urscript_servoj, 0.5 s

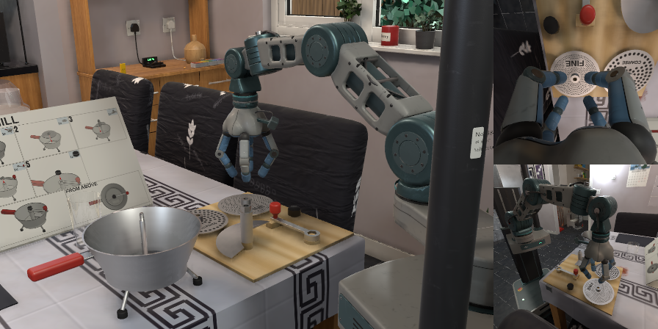R joints 4 -23 50 57 0 73 -48, 705 155 109, 0 0 -100, 39 92 0, 50, tips 0 -35 157, 34 0 157, 0 34 157, -34 0 157. Torso joints 526. Camera -532 543 550, 91 -28 -31, -31 -95 -3
servoj([0.0704, -0.4072, 0.8750, 0.9988, 0.0066, 1.2697, -0.8409])
rq_move(175)
set_thumb([0.000, -0.035, 0.157])
set_index([0.034, 0.000, 0.157])
set_middle([0.000, 0.034, 0.157])
set_ring([-0.034, 0.000, 0.157])
set_torso([0.526])

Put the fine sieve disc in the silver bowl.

servoj([0.0644, -0.3953, 1.0265, 0.9593, 0.0046, 1.1575, -0.8451])
rq_move(195)
set_thumb([0.000, -0.026, 0.156])
set_index([0.025, 0.000, 0.156])
set_middle([0.000, 0.026, 0.156])
set_ring([-0.026, 0.000, 0.156])
